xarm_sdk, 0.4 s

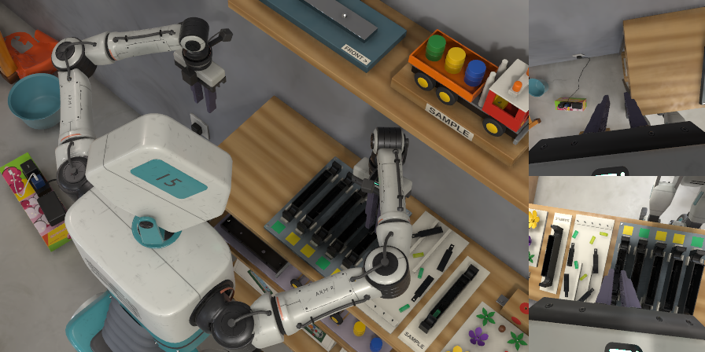R 492 -240 84, -23 -18 -96, -10 98 -16, 15. L 438 281 132, 0 0 -100, 3 -100 0, 35. Base. Camera -254 -656 1734, 35 37 -86, 70 -71 -2
right.set_servo_cartesian([491.6, -240.3, 83.7, -170.5, -14.1, -176.5])
right.set_gripper_position(99)
left.set_servo_cartesian([438.0, 280.8, 131.9, 179.7, 0.0, 1.8])
left.set_gripper_position(229)
base.move(0.0, 0.0, 0.0)

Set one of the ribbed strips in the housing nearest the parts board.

right.set_servo_cartesian([489.7, -242.0, 59.7, -170.0, -14.2, -177.1])
right.set_gripper_position(67)
left.set_servo_cartesian([438.1, 280.9, 132.2, 179.7, 0.0, 1.8])
base.move(-0.2, 0.0, 0.0)
